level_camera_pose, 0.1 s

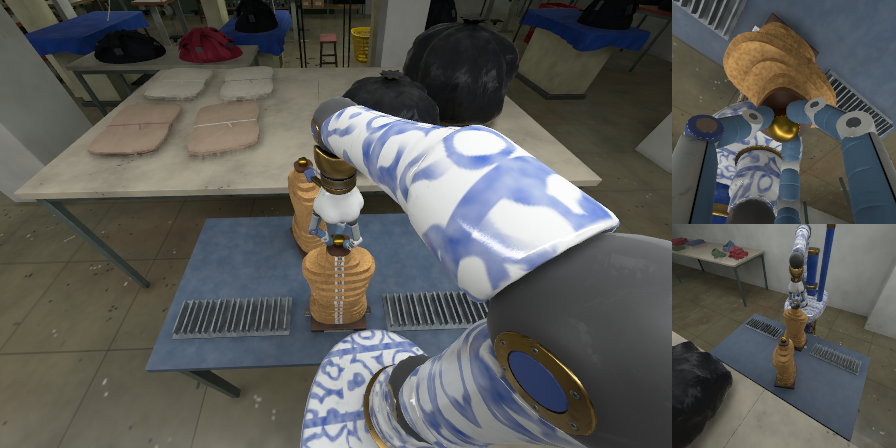R 6 427 334, 1 100 -1, 99 -1 15, 21, tips 0 -18 146, 17 1 145, -12 15 145. Base. Head -7 49. Camera 807, 0 75 66, 100 0 0
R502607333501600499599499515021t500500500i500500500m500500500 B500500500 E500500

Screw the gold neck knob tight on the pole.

R502607333501600499598499521005t500515493i475507490m510473487
